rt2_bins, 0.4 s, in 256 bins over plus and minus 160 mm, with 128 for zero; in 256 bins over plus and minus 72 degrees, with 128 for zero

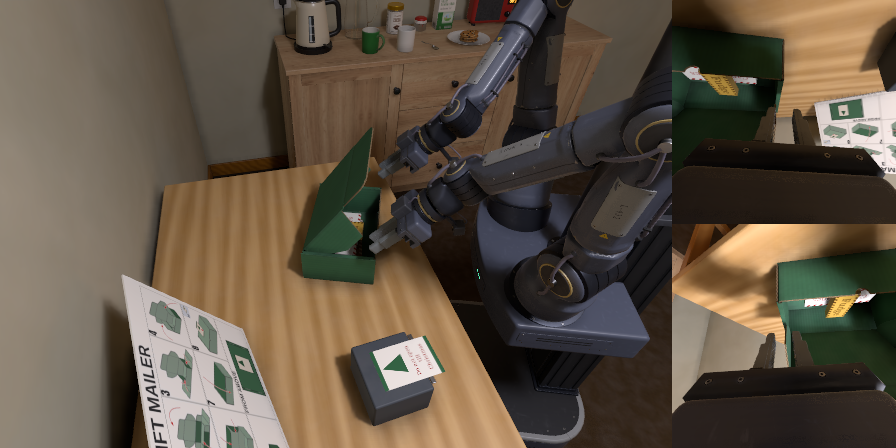R 424 -108 153, 70 -7 -71, 6 100 -4, 24. L 430 141 145, 70 7 -71, -5 100 5, 24. Base. Camera 432 749 758, 10 -72 -68, -99 -13 -1

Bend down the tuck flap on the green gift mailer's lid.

0 119 121 140 119 166 122 107 128 147 128 139 166 133 107 128 128 128
